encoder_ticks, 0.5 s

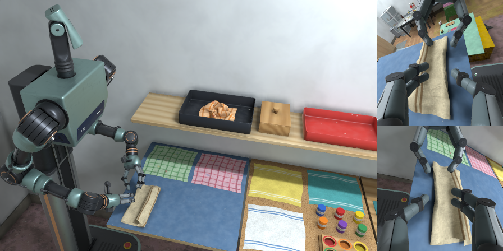R joints -41 -6 120 51 -68 -33, 256 -43 841, 30 75 -59, 89 0 46, 43, tips 0 -31 146, 12 29 146, -12 29 146. L joints -41 -5 120 51 -68 -32, 257 45 840, 30 -75 -59, -89 0 -45, 42, tips 0 30 146, 12 -29 147, -12 -29 146. Torso joints 781. Base. Camera 759 -1010 1975, -19 80 -56, 97 24 2
1580,1980,3414,2624,1272,1678,43,0,-31,146,12,29,146,-12,29,146,1581,1985,3411,2629,1276,1681,42,0,30,146,12,-29,147,-12,-29,146,781,0,0,2048

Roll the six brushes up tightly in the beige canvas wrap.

1639,1972,3435,2552,1171,1817,60,0,-40,146,12,38,146,-12,38,146,1639,1974,3433,2553,1176,1821,59,0,39,146,12,-38,147,-12,-38,146,781,0,0,2048
